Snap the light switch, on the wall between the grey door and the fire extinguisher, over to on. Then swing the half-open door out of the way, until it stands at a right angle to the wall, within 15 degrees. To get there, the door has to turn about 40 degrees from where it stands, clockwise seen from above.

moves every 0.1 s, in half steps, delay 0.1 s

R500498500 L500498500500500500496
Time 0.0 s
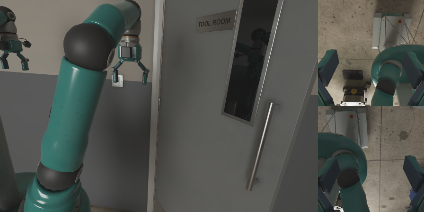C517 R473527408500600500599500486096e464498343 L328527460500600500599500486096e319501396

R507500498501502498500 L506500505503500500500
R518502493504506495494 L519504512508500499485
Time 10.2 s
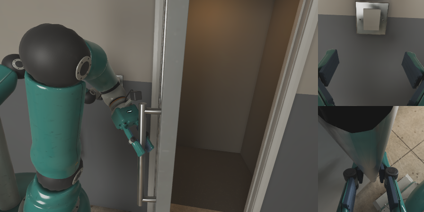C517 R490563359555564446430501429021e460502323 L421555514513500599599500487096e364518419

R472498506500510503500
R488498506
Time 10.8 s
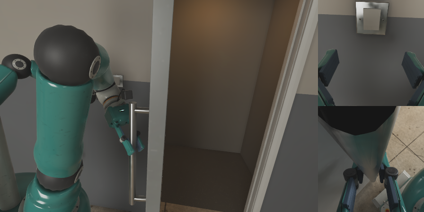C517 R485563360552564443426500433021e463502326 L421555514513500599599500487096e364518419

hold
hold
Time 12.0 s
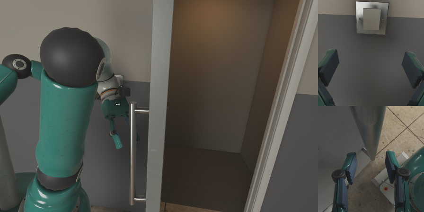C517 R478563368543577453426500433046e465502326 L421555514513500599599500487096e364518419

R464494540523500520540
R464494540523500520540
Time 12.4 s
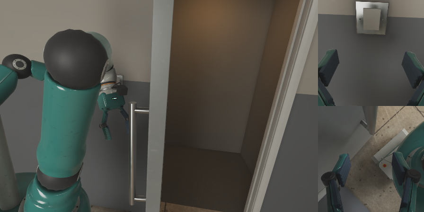C517 R469562378529591469426500433072e466503325 L421555514513500599599500487096e364518419

R485496516510500510500
R492498507
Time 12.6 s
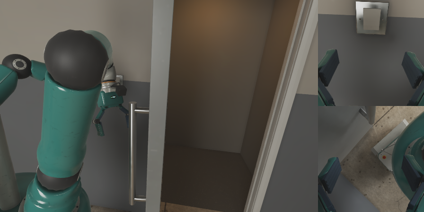C517 R467561380524593473426500433096e466503325 L421555514513500599599500487096e364518419

R499498502502500501500
hold
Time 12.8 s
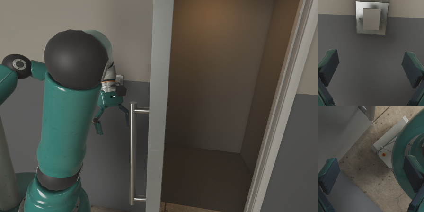C517 R466561381523594474426500433096e466503325 L421555514513500599599500487096e364518419

hold
hold
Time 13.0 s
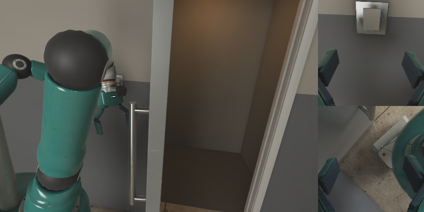C517 R466561381523594475426500433096e466503325 L421555514513500599599500487096e364518419

hold
hold
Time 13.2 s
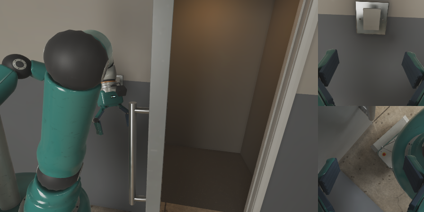C517 R466561381523594475426500433096e466503325 L421555514513500599599500487096e364518419

hold
hold
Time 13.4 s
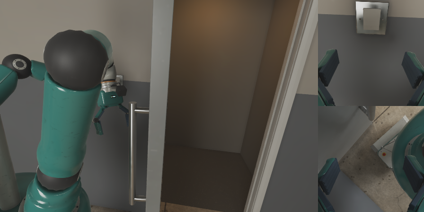C517 R466561381523594475426500433096e466503325 L421555514513500599599500487096e364518419

R498498499
hold
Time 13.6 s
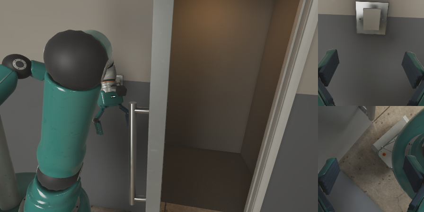C517 R466561381523594475426500433096e466503325 L421555514513500599599500487096e364518419

hold
hold
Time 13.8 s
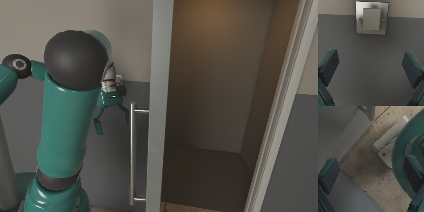C517 R466561381523594475426500433096e466503325 L421555514513500599599500487096e364518419

hold
hold
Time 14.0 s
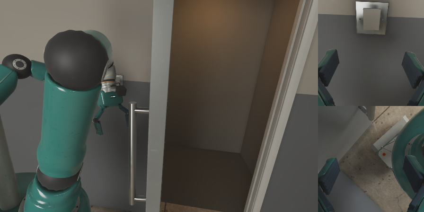C517 R466561381523594475426500433096e466503325 L421555514513500599599500487096e364518419

hold
hold
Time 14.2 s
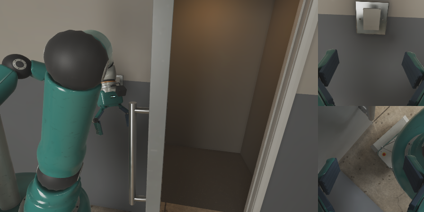C517 R466561381523594475426500433096e466503325 L421555514513500599599500487096e364518419

done
